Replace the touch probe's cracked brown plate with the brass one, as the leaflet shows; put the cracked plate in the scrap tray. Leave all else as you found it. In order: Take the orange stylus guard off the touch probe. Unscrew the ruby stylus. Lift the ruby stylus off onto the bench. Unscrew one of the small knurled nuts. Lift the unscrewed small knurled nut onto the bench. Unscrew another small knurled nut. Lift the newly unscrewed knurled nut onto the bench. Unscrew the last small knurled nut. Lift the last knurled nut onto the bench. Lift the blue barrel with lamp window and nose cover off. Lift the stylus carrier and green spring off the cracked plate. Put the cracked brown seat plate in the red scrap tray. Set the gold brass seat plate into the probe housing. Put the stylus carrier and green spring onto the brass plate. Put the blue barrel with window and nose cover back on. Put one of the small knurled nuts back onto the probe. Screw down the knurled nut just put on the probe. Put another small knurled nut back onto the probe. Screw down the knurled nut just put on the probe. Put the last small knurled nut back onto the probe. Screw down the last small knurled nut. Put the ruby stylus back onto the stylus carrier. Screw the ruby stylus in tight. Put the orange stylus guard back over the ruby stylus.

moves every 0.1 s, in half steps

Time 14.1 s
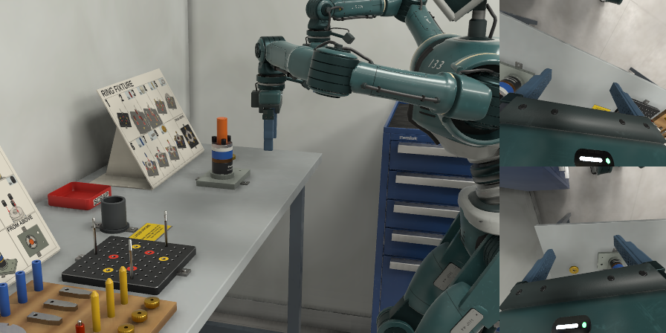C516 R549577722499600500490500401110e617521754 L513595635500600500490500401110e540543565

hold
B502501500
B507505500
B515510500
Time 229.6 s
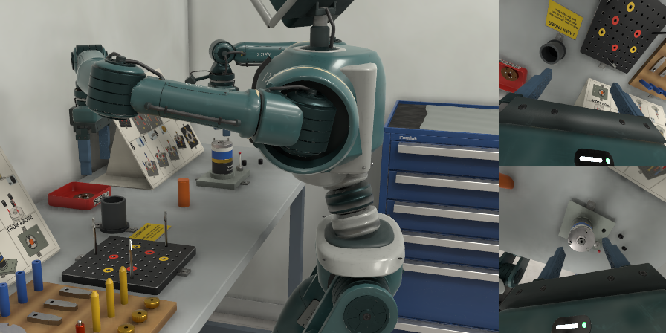C516 R482603701499600500464500593070e556553712 L421595586500600500490500400110e448543516

R505474548500482500500
R507502569499482499500e511502497
R508528582500480497460e507506499
R508540591501480499460
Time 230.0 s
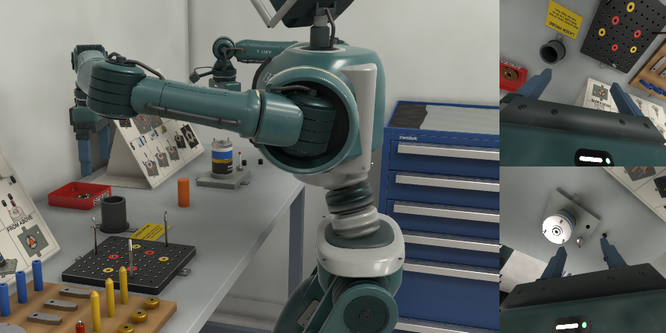C516 R484604716499600499451500587059e558554712 L421595586500600500490500400110e448543516

R509548589500480500460
R509558584500480500467
R507570567500480500500
R504582544501480501500
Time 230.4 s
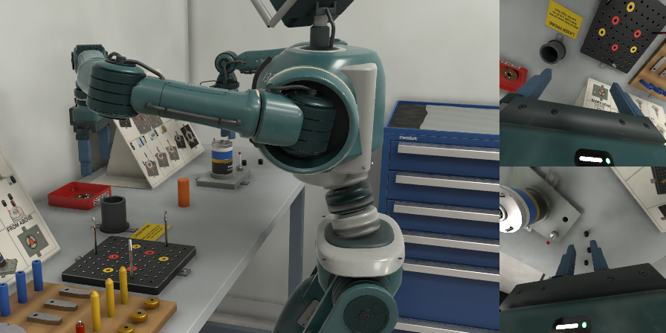C516 R485617732499600499439501580023e557554712 L421595586500600500490500400110e448543516

R501582521501478501500
R500566506501478501500
R500542500500484500500
R500518500
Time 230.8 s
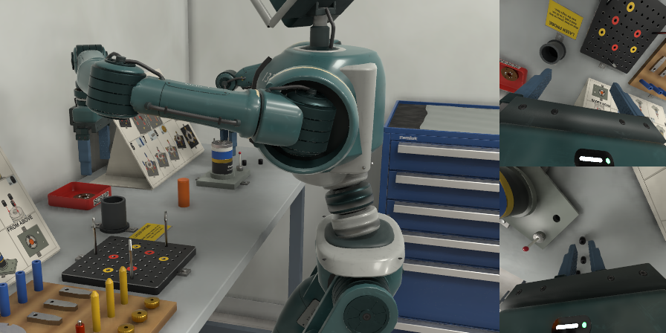C516 R486630734499600499429500571022e555554713 L421595586500600500490500400110e448543516

hold
hold
R501516499
R503534500503500500500
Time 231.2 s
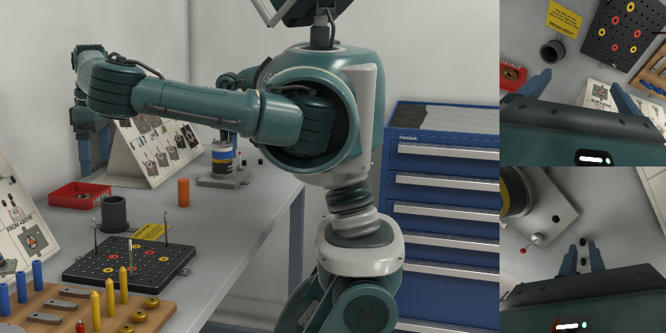C516 R486632733499600499430500571022e554554713 L421595586500600500490500400110e448543516

R503538500
R501530499500500500500
R500516500
hold
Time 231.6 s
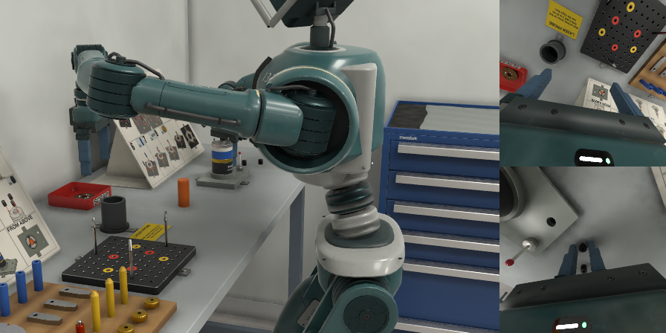C516 R486637734499600500430499571022e553554713 L421595586500600500490500400110e448543516

R500500500
R500500500500500500478
hold
R500500500
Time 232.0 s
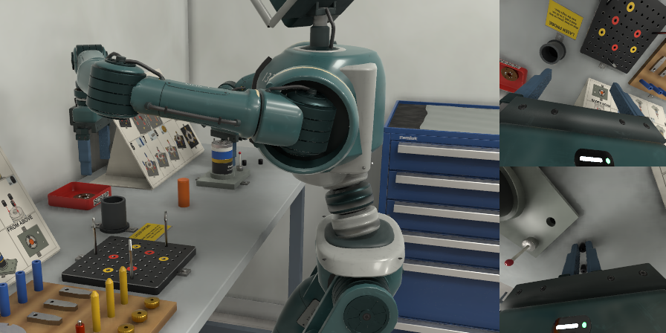C516 R486637734499600500430499571013e553554713 L421595586500600500490500400110e448543516

hold
hold
hold
R500482500500494500500
R500460497500484500500
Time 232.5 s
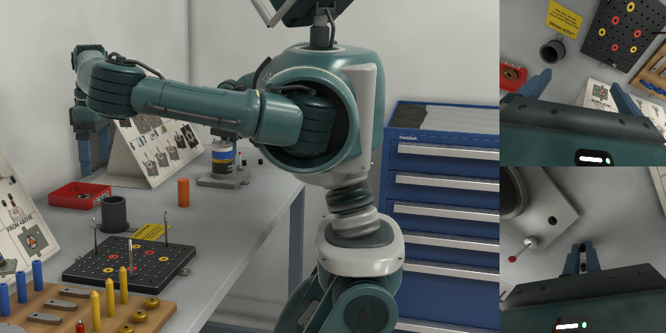C516 R486635734499600500427499569012e553554713 L421595586500600500490500400110e448543516

R496438487500456500500e518498496
R493426476500426500500e523502495
R489424463500412500500
R486430452499410499500
